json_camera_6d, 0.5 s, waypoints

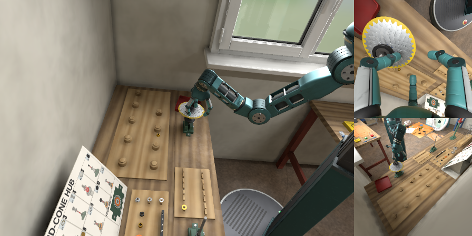R 100 -38 1155, -10 74 66, 7 67 -74, 70, tips 0 -39 151, 39 23 153, -39 23 152. Base. Camera 914, 11 -74 -66
{"arm": {"position": [0.100, -0.038, 1.155], "rotation": [0.993, 0.033, 0.117, 0.065, 0.668, -0.741], "gripper": 0.070, "thumb": [0.000, -0.039, 0.151], "index": [0.039, 0.023, 0.153], "middle": [-0.039, 0.023, 0.152]}, "base": [0.000, 0.000, 0.000]}

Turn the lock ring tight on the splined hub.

{"arm": {"position": [0.063, -0.051, 1.164], "rotation": [0.992, 0.034, 0.124, 0.070, 0.670, -0.739], "gripper": 0.078, "thumb": [0.000, -0.053, 0.154], "index": [0.038, 0.022, 0.152], "middle": [-0.039, 0.023, 0.152]}, "base": [0.000, 0.000, 0.000]}
